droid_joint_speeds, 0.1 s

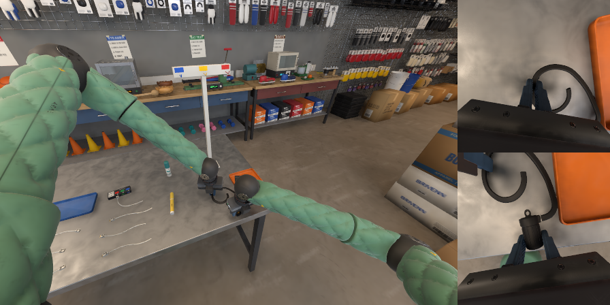R joints 53 24 -75 117 -132 92 45, 606 91 21, 20 16 -97, 63 -77 0, 32. L joints -66 145 32 119 -114 43 99, 686 233 14, 25 4 -97, 16 -99 0, 7. Torso joints 700. Camera 149 23 657, 80 19 -57, 23 -97 0

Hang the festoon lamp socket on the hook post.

[0.02, 0.01, 0.01, 0.04, -0.01, 0.02, 0.01, 0.76, 0.03, -0.01, 0.00, 0.02, 0.03, 0.01, -0.02, 0.96, 0.001]
